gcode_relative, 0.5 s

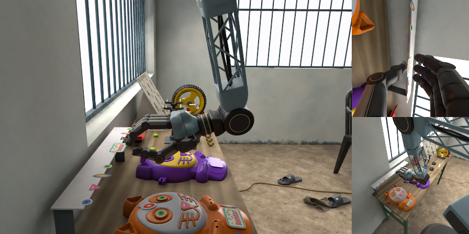R 734 191 911, 85 45 -29, 26 14 96, 15, tips 0 -20 176, 30 18 178, 0 18 178, -30 18 178. Camera 326 752 1168, 44 -86 -25, -89 -46 1

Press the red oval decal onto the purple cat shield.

G91 G1 X24.3 Y-87.8 Z-18.0 A-8.6 B16.4 C-0.9 S16.2
